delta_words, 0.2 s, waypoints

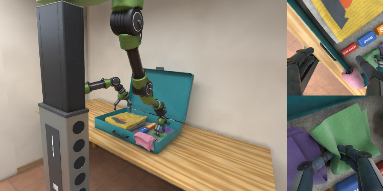R 162 601 1209, -15 96 -22, -73 -26 -64, 5, tips 0 -10 142, 12 12 145, -12 12 145. L -139 412 1224, 0 100 0, 97 0 23, 99, tips 0 59 146, 12 -57 146, -12 -57 146. Base. Camera 636, 1 23 97, 100 -6 0

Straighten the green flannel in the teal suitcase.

R right 1 down 4 away 2 tipaway 1 close 5t500524487i500479490m500481491 L right 0 open 1t500500500i500500500m500500500 B500500500
